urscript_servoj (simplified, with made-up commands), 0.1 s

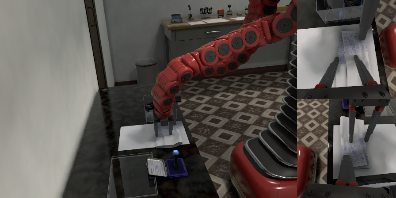R joints -8 9 9 21 51 -33 115, 586 -1 504, 10 56 -82, 98 -18 0, 0. L joints -40 24 27 -2 39 -27 66, 641 71 496, 0 -40 -91, -100 1 0, 50. Torso joints 419. Camera 726 1094 1075, -3 -93 -37, -99 7 -9
right: servoj([-0.1352, 0.1549, 0.1529, 0.3649, 0.8825, -0.5708, 2.0005])
right: rq_move(255)
left: servoj([-0.6958, 0.4167, 0.4683, -0.0339, 0.6739, -0.4650, 1.1591])
left: rq_move(95)
set_torso([0.419])

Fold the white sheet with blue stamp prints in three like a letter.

right: servoj([-0.1419, 0.1514, 0.1526, 0.3591, 0.8768, -0.5615, 1.9838])
left: servoj([-0.6947, 0.4151, 0.4659, -0.0352, 0.6767, -0.4610, 1.1566])
